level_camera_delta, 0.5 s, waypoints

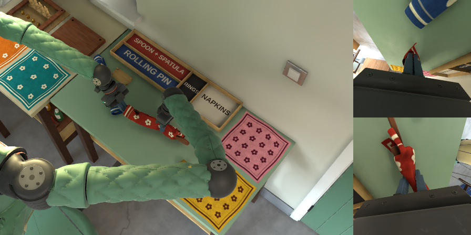R -49 1733 874, -19 97 -14, -56 -22 -80, 18. L -215 1729 950, 44 82 -37, 64 0 77, 2. Base. Camera 1809, 0 88 47, 100 0 0

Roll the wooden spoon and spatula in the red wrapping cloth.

R499528500494501501495 L500530500500500500499 B500500500
